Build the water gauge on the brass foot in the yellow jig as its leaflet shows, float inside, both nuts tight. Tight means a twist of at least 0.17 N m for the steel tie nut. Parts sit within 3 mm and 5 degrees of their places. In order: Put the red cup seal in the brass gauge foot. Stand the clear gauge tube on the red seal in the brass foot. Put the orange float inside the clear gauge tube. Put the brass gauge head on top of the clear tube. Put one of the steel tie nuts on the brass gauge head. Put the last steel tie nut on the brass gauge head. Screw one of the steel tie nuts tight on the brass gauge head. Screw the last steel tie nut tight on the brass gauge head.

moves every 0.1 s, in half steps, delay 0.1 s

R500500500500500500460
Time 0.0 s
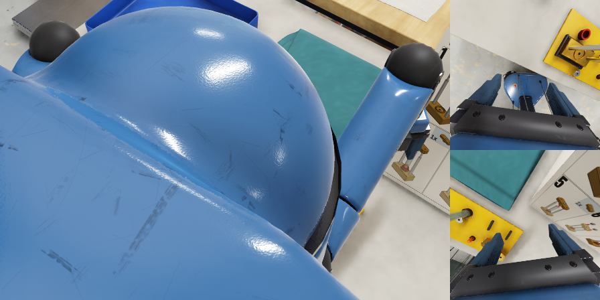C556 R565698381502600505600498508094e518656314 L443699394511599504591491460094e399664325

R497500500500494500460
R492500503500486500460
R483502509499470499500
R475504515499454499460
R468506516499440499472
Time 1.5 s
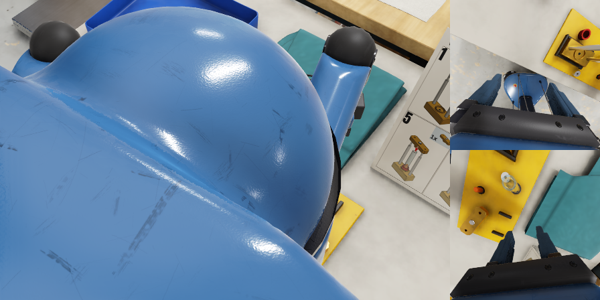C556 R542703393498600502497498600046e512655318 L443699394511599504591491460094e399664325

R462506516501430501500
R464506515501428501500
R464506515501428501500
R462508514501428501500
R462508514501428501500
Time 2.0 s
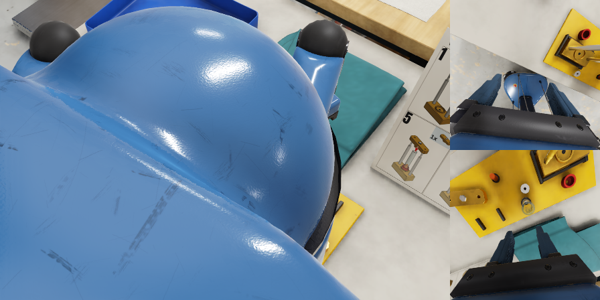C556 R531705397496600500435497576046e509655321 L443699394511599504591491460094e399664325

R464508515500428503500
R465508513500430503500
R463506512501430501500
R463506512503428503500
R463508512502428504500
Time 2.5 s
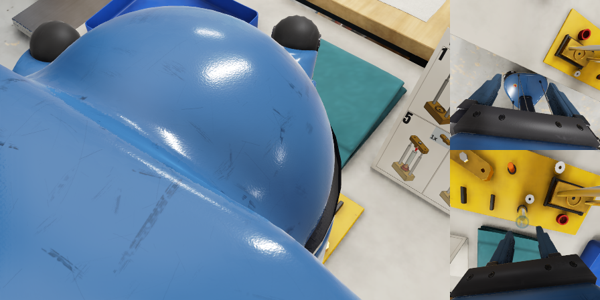C556 R521707401495600498402496517046e506653324 L443699394511599504591491460094e399664325

R465508511502430504500
R465508511503428503500
R468508511503428503500
R468506511502430504500
R469506509503430506500
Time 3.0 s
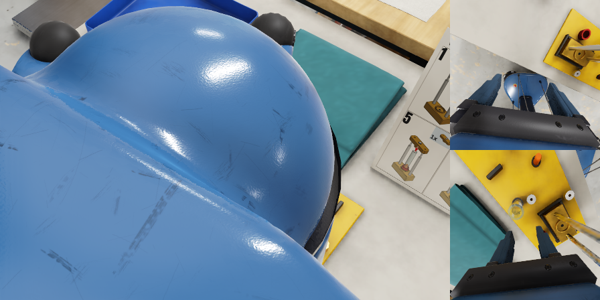C556 R512710404494600496413493451046e503652327 L443699394511599504591491460094e399664325

R468508508503428506500
R469508506503428506500
R472506509503428506500
R473506508503428506500
R475506506503430506500
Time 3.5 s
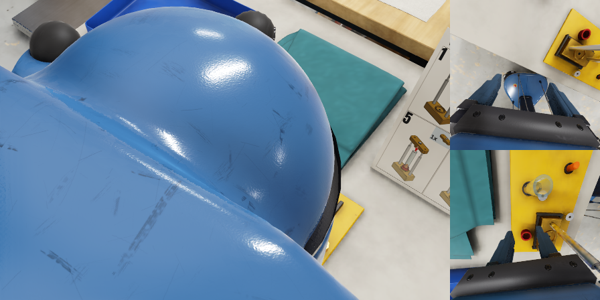C556 R504712407493600493465491407046e500650331 L443699394511599505591491460094e399664325

R476508505503430506500
R479508505504428507500
R480506506504428507500
R485506505504430507500
R489506503503430508500
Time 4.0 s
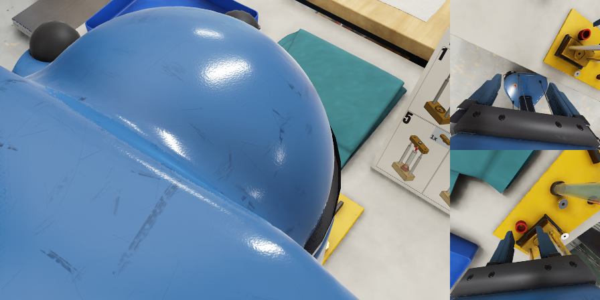C556 R497714408492599491532494405046e498648334 L443699394511599504591491460094e399664325

R490506502503432508500
R493504502504438507500
R497506500503454506500
R500508500501474501500
R501508501500488500500
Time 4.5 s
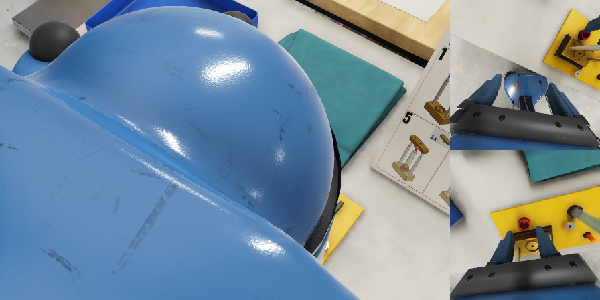C556 R496716409491599489576500435046e498647336 L443699394511599504591491460094e399664325

R500504500
hold
hold
hold
R503508500500500500497
R503516503
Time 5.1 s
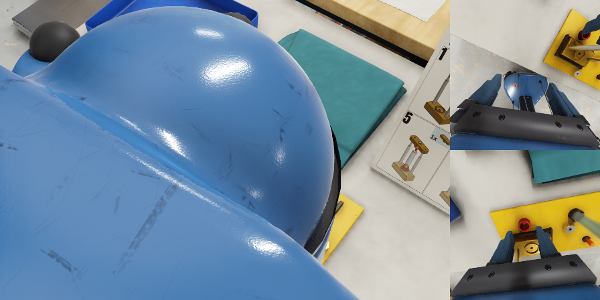C556 R496717409492599489578500437046e498646336 L443699394511599504591491460094e399664325

R503522503501500501507
R503526503
R501524501
R501516501
R500510500
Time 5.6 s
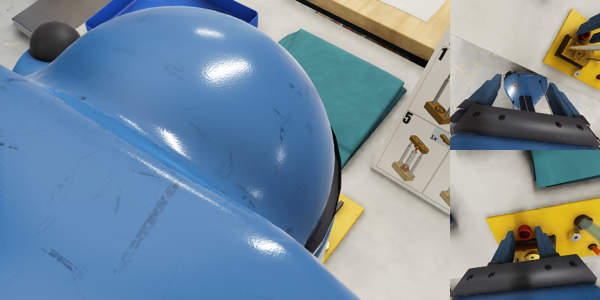C556 R496723410491599489578500438043e498645338 L443699394511599504591491460094e399664325

hold
hold
R500498500500502500474
hold
R500500500500500500500
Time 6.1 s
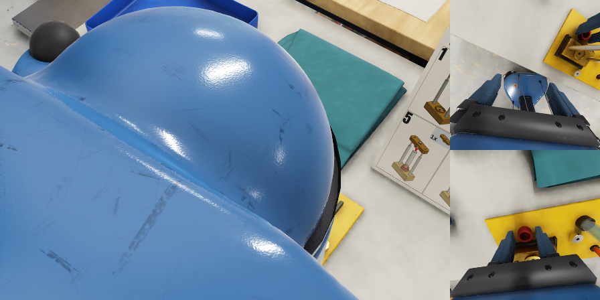C556 R496724410491599489578500437043e498645339 L443699394511599504591491460094e399664325

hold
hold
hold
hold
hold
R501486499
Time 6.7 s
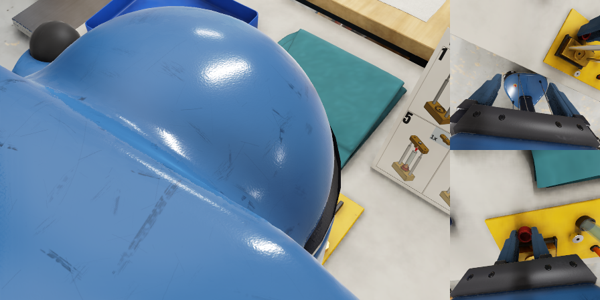C556 R496724410491599489578500437028e498644339 L443699394511599504591491460094e399664325

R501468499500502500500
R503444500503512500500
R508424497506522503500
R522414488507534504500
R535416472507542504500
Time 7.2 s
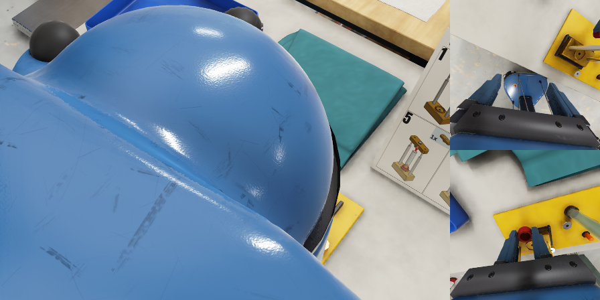C556 R498710409489599494570504428029e499648334 L443699394511599504591491460094e399664325

R540438447507544504500
R538468423504544504500
R529500406502540504500
R516526402499534504500
R502552411496528502500
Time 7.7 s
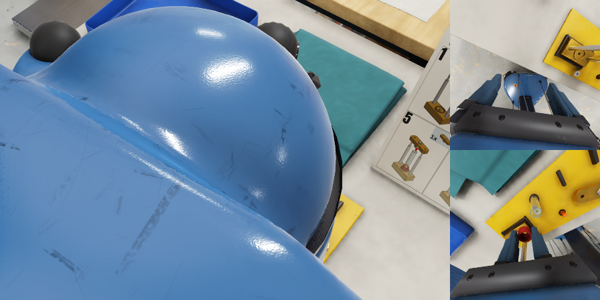C556 R507701391485599505536510407028e501659314 L443699394511599504591491460094e399664325

R493572427492522500500
R488584452490512499500
R485584478489502497500
R489564492491498497500
R496538499496498499500
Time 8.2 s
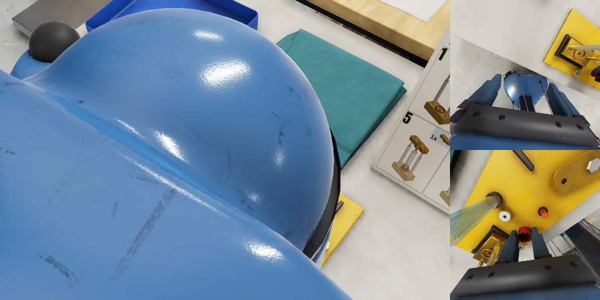C556 R504721377486599498524502403028e499663299 L443699394511599505591491460094e399664325

R500518500
hold
hold
hold
R500500500500500500514
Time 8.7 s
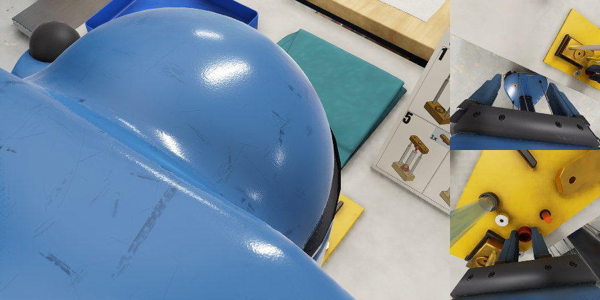C556 R504724377486599497525501403028e499663300 L443699394511599505591491460094e399664325

R500500500500500500507
R500498500
hold
hold
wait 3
R499490499
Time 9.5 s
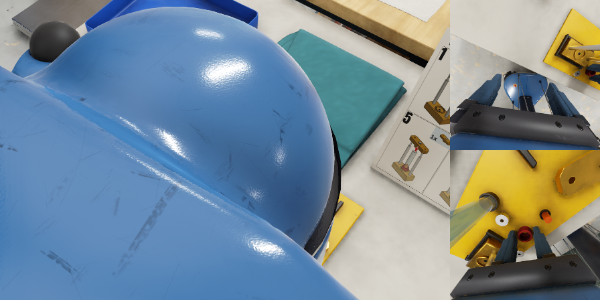C556 R504724377486599497525501403035e499663300 L443699394511599504591491460094e399664325

R499480499
R497470497
R496460493504500498500
R487452488517502497500
R481444482528504497500
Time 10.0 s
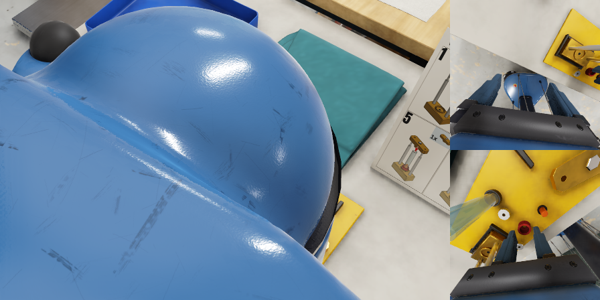C556 R504718376487599499525502403035e498663298 L443699394511599504591491460094e399664325

R477442478531504497500
R478448479530504498500
R486462486523504500500
R491476492514502500500
R494490497
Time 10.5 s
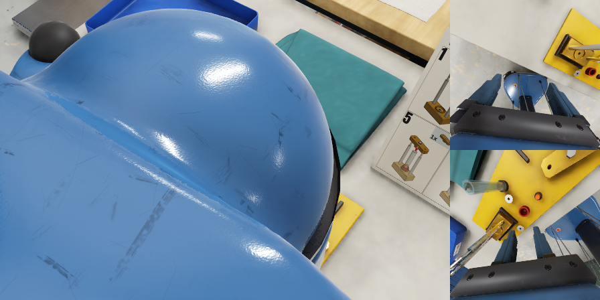C556 R499704371490597524522526406035e495665280 L443699394511599505591491460094e399664325

hold
hold
hold
hold
B495504500
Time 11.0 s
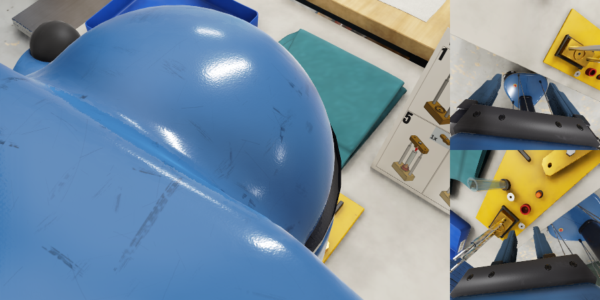C556 R498703371490596526522528406035e495664278 L443699394511599504591491460094e399664325

B486510500
B477516500
B469521500
B463525499
R494494494 B460528499
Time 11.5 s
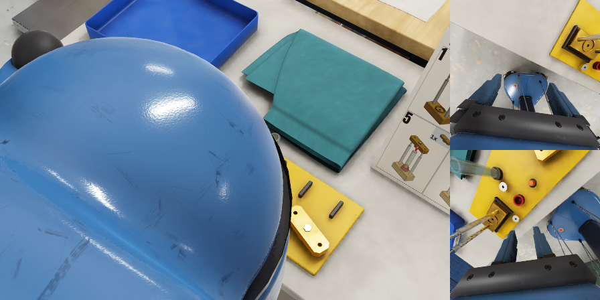C556 R490703365490596526521528406035e486664271 L435699388511599504591492460094e390664318

B460528500
L501500501 B463526500
B468522499
B474518499
B482512500
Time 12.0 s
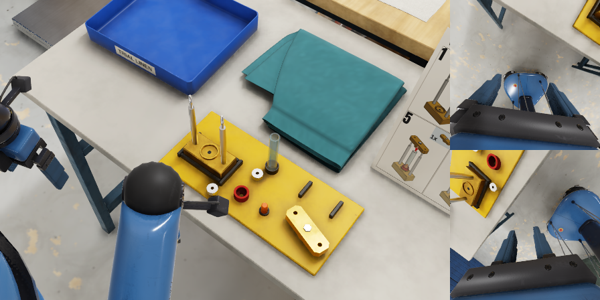C556 R469702348491596527521528406035e466664255 L414698371512599505591491460094e370664303

B492506500
hold
hold
hold
hold
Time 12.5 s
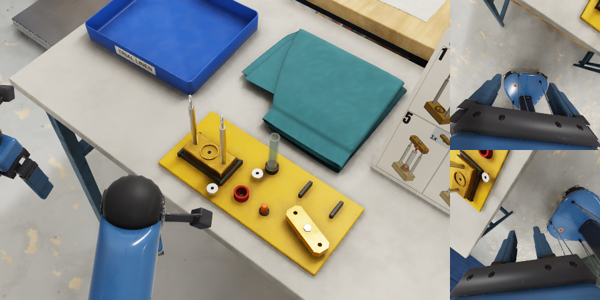C556 R465703345491596527521528406035e462664252 L410699368511599505591491460094e365664299

hold
hold
hold
hold
hold
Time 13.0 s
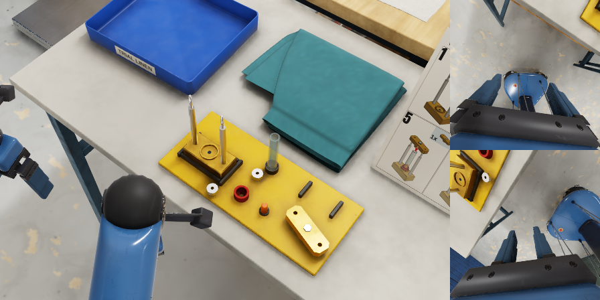C556 R465702344491596527521528406035e462664252 L410698368511599505591491460094e365664299

R512502508500496494511
R524504518501492484500
R546510533505488472500
R563514547507482457500
R579516559510478449500
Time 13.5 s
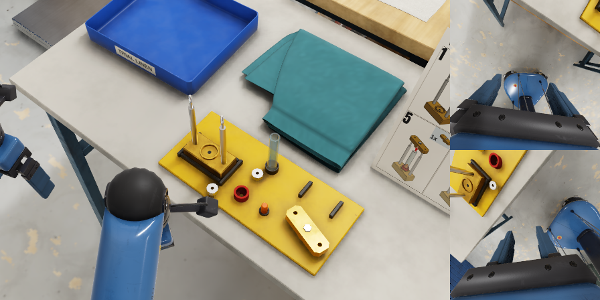C556 R471704349500596527530526408046e462665255 L410699368511599504591491460094e365664299

R588518567513476443500
R589520571517474439500
R585520570520474436500
R574522562524474437500
R558522552523474444500
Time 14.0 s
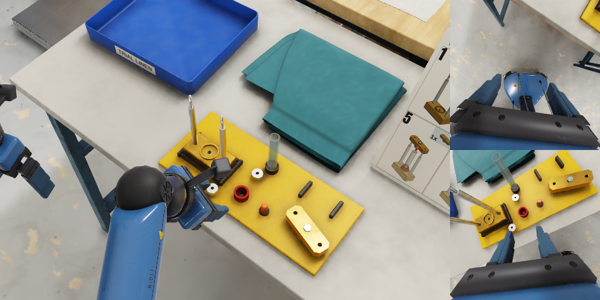C556 R494710367541580543560512421046e463664262 L410699368511599504591491460094e365664299

R536522534517480461500
R517516519511490480500
R507510507505496491500
hold
hold
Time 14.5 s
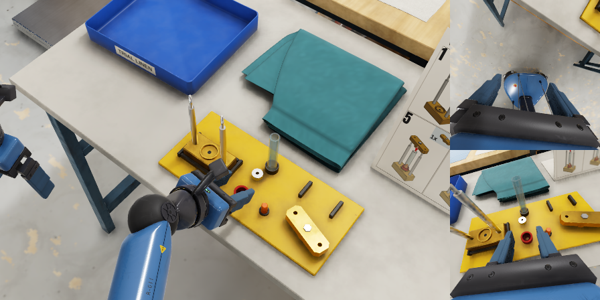C556 R503714375555559559573501431046e463664262 L410699368511599504591491460094e365664299

hold
hold
R504508504500500500497
R507516510
R510522512499500499507
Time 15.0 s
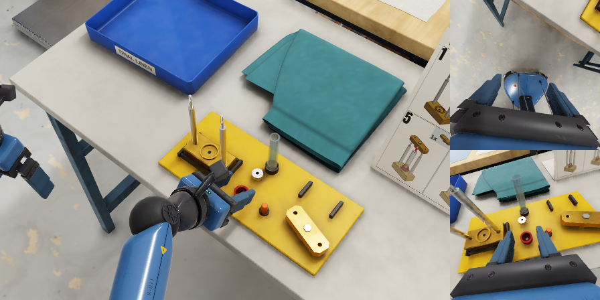C556 R504716376555559559573501431046e463664263 L410699368511599504591491460094e365664299

R510526512
R507524510
R504518504
R501508501
R500502500
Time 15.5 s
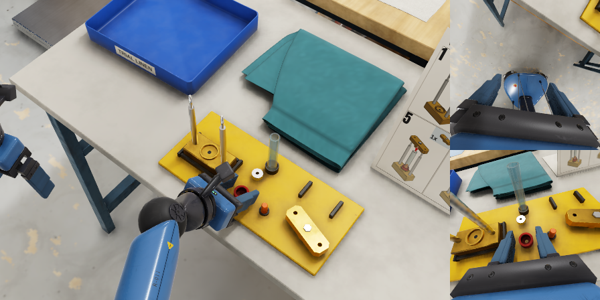C556 R506722378555559559573500431043e464664267 L410699368511599504591491460094e365664299

hold
R500500500500500500474
hold
hold
hold
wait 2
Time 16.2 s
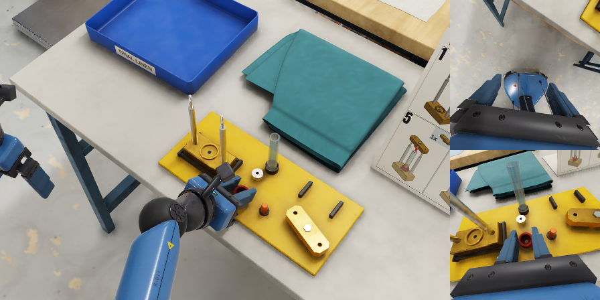C556 R506722378555559559573500431029e464664268 L410699368511599504591491460094e365664299

hold
hold
R500488500
R497476500
R482464499500498500500
R465454502500496500500
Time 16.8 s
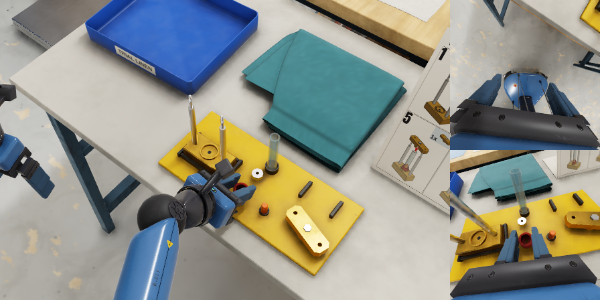C556 R505718378555559559573500432028e464664267 L410699368511599504591491460094e365664299

R442454517500494500500
R427464533500494500500
R428482547500494500500
R439500552500494500500
R459506543
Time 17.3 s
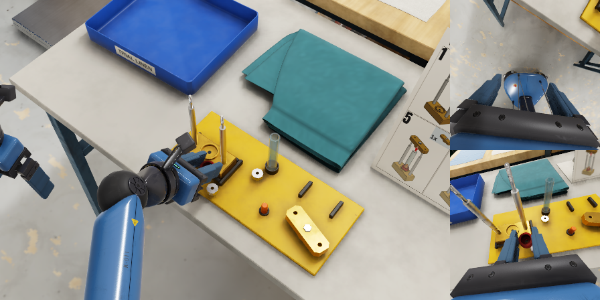C556 R488710386552559562576500436028e462664270 L410699368511599505591492460094e365664299

R475506526499496501500
R489502509
R497500500
hold
R500500500
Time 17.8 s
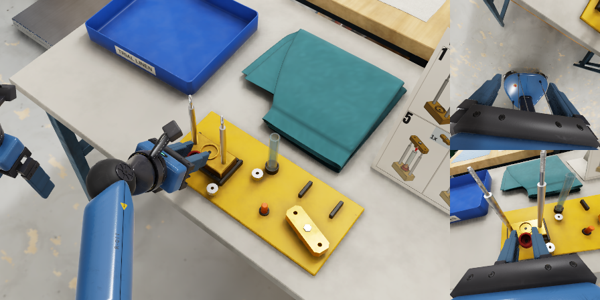C556 R484711391551559563578500437028e461662276 L410699368511599504591491460094e365664299

hold
hold
hold
hold
R506500506
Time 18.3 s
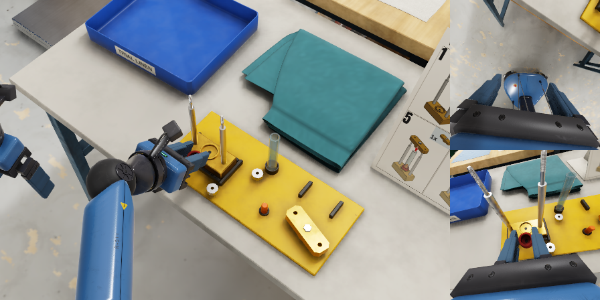C556 R484711391551559563578500437028e461662276 L410699368511599504591491460094e365664299

R513502515
R522504526
R526506533
R523504531
R516502521
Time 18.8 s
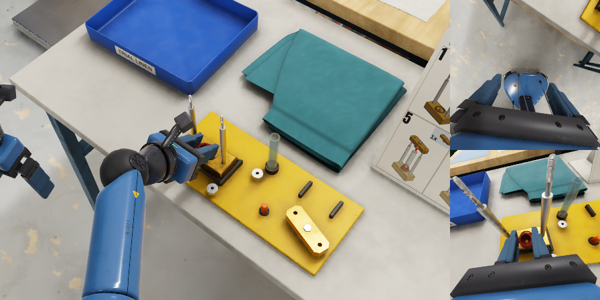C556 R489712397551559562578500437028e461661281 L410699368511599504591491460094e365664299

R507504507
R501504501
R500506500
R500508500
R500510500
